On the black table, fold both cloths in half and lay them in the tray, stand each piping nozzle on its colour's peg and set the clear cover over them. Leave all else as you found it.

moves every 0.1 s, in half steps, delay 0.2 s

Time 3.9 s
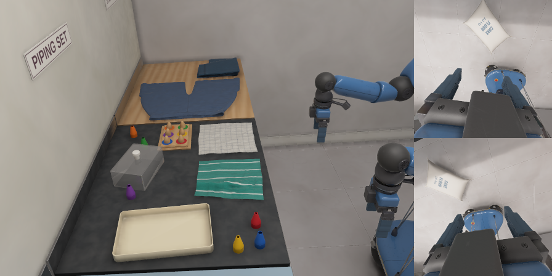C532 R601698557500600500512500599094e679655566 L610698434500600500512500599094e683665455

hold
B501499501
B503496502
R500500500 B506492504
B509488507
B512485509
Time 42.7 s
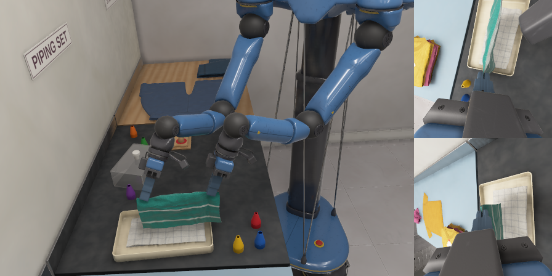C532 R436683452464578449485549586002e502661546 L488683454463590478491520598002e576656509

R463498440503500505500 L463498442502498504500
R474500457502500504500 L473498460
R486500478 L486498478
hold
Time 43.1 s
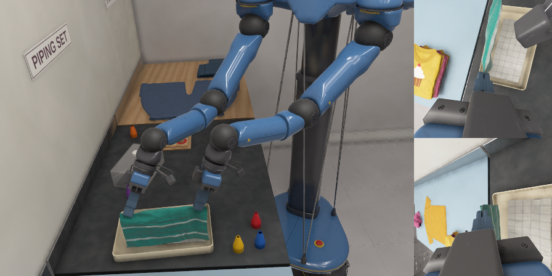C532 R427683436462578450483547587002e495643533 L479683440462590479490519598002e567640499

R501500502
hold
hold
hold
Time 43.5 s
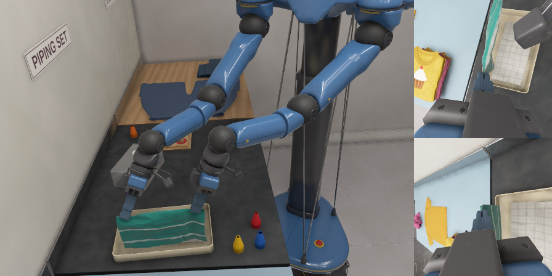C532 R426683435461577450483547586002e494637530 L478683438462590478489519598002e566635497

hold
hold
hold
hold
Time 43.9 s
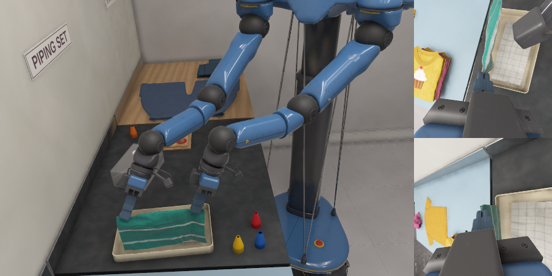C532 R426683434461577450483547586002e494637530 L478683438462590478489519598002e566635497

hold
hold
hold
hold
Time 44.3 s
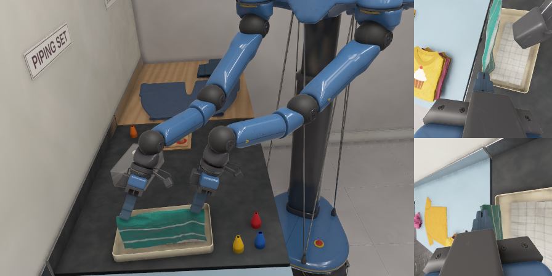C532 R426683435461577450483547586002e494637530 L478683438462590478489519598002e566635497

hold
hold
hold
hold
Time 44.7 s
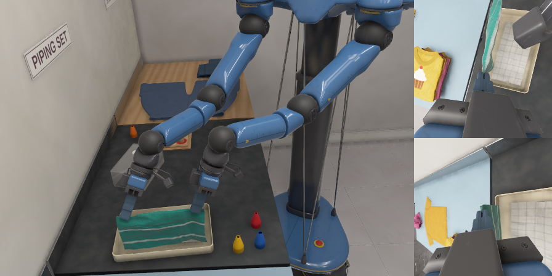C532 R426683435461577450483547586002e494637530 L478683438462590478489519598002e566635497

R501502502 L501502502
R502516508499498503500 L500518509500498500500
R501534517 L498538521
R501550526 L496552530
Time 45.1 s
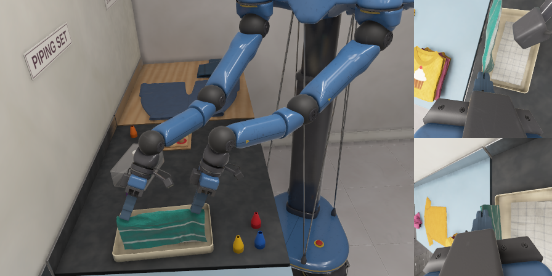C532 R426684435461577450483547586002e494637530 L478683438462590478489519598002e566635497

R500556533504500498500 L497558537503498501500
R498558543508500494500 L497560546
R498556549511498491500 L497556550502500499500
R497556552513498490500 L497554550
